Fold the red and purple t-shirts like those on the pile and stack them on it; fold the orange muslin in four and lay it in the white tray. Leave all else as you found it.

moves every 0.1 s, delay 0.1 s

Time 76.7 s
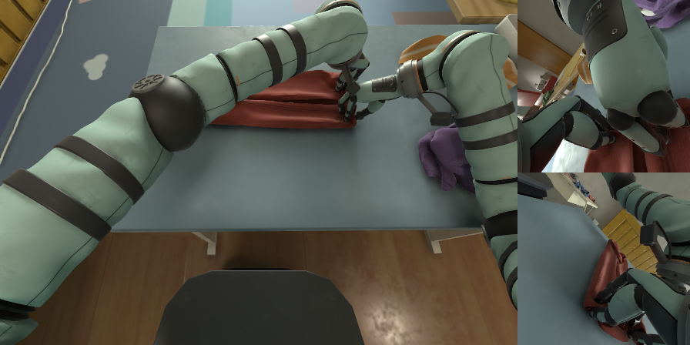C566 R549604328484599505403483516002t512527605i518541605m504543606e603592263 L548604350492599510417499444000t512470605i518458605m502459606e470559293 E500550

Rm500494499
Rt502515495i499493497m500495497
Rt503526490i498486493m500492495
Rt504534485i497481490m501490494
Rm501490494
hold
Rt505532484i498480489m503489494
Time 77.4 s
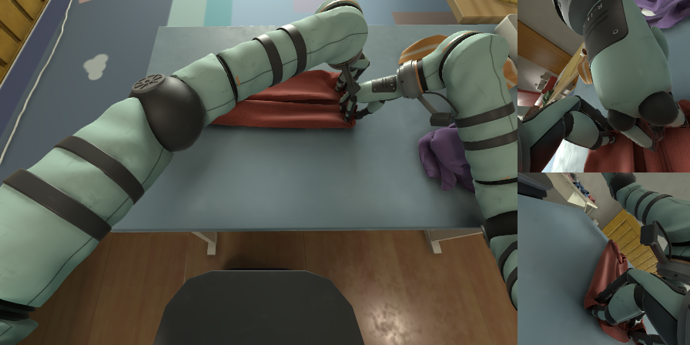C566 R548604328484599505403483516000t512529605i518540605m502542605e603593263 L548604350492599510417499444000t512470605i518458605m502459606e471558293 E500550

hold
hold
R499498499 L498499499
R499496499 L498496499
R499492499 L499492499500501500500
R499487499e499496505 L498487498500502500500
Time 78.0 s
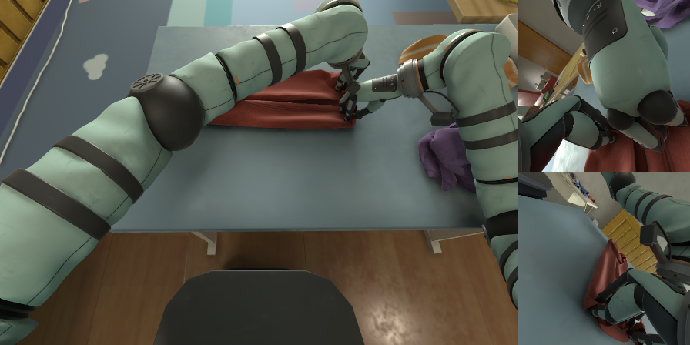C566 R548603328484599505403483517000t512529605i517541605m503542606e604592263 L548603350492599510417499444000t512470605i518458605m502459606e470558293 E500550

R499484498 L497483498500502500500
R498483498 L497482498500503501500
R497483499 L497482498500504501500
R497483499 L496482498499505500500
R496483499 L495482499499505500500
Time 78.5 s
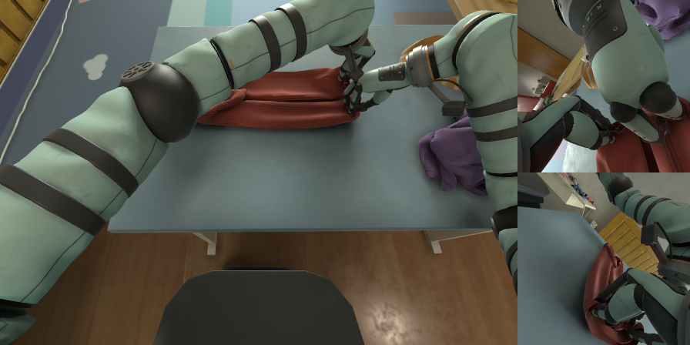C566 R548595328484599505403483517000t512529605i517541605m503542606e605587266 L547595350492599510414498449000t512469605i518458605m502459606e468554294 E500550

R494483499 L494483500499505501500
R493484499 L493484500499505501500
R494486499 L493486499499505500500
R495489499 L494489499499504500500
R496492499 L495492499
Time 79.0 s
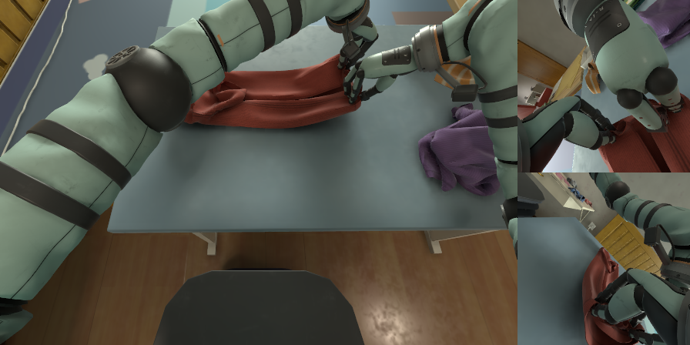C566 R545588328484599505403483517000t512529605i517541605m503542606e606583269 L544587350492599509409496458000t512469605i518458605m502459606e467551295 E500550

R497495499 L497495499500501500500
hold
R499498499
hold
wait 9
R497494499500501499500 L496494499500501500500
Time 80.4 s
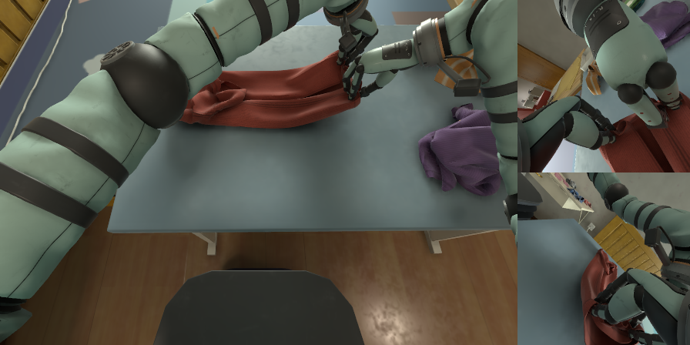C566 R544586328484599505403483517000t512529605i517541605m503542606e606583270 L544586351492599509409496459000t512469605i518458605m502459606e467550296 E500550

R494489499e495497507 L494489499499502499500
R490484500500501500500 L490484499499503499500
R487480500500502500500 L487480499499504499500
R484477500500503499500 L483478500498505498500
R481476500499503499500 L481476500498505498500
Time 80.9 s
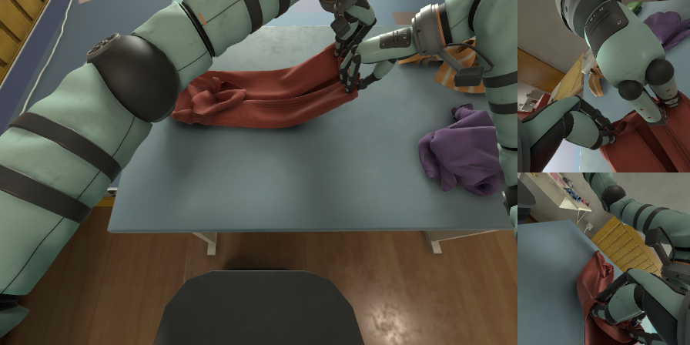C566 R540579328485599506403484519000t512529605i517541605m503542606e604578275 L539579351494599508407497464000t512469605i518457605m502459606e462548297 E500550

R479477499499503500500 L478477500498505498500
R478479499500502500500 L477478500498506498500
R477480499500502499500 L477480499
R476481499500501499500e484489517 L475482499500501499500
R474482499500500499500e481490518 L473483498500500498500
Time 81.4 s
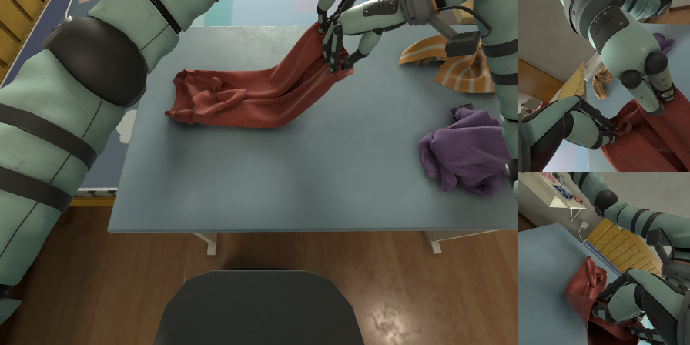C566 R529569328487599505404486524000t512529605i517540605m503542606e599570283 L528568352497600506404499472000t512469605i518457605m502459606e452546300 E500550

R471483499500500498500 L471483498499500498500
R470485499501500498500 L471485499499501498500
R471488499501500498500 L470488499500500498500
R471491499 L470492499500500498500
R470494499500500499500 L470495499500500498500
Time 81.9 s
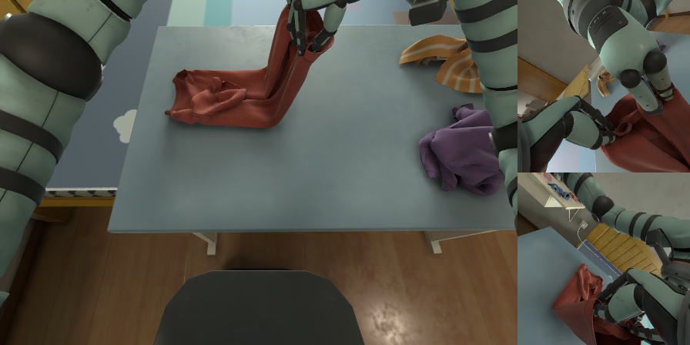C566 R514561328491599505403490524000t512529605i517540605m503542606e588562292 L513561351501600506404503472000t512469605i518457606m502459606e437546300 E500550

R470498499500500498500e474497511 L470498499499500498500
R469500499501500498500e473498510 L469500499499500498500
R469500499501500498500e473497509 L469501499500500498500
R469501499500500498500e473497508 L469501499500500498500
R470501498500500498500e473497507 L469501499500500497500
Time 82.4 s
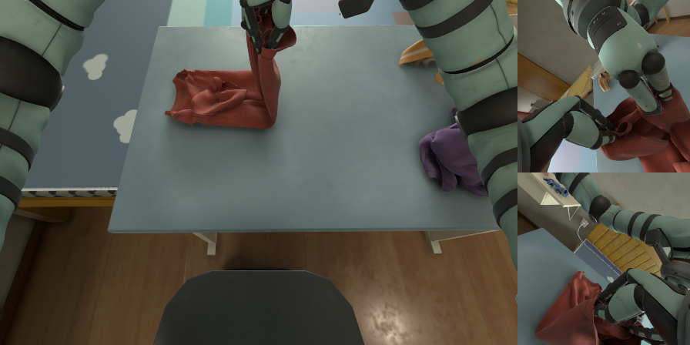C566 R497561328495600505403494524000t512529605i517540605m503542606e575560297 L496561351506600506404507472000t512469605i518457606m502459606e423551298 E500550

R471502498501501498500e473497506 L470503499499500497500
R472504499501501497500e474498504 L471504499499501498500
R473506499 L472506499500500498500
R474509499500500498500 L474510499500500498500
R474513499501500498500 L475514499500500497500
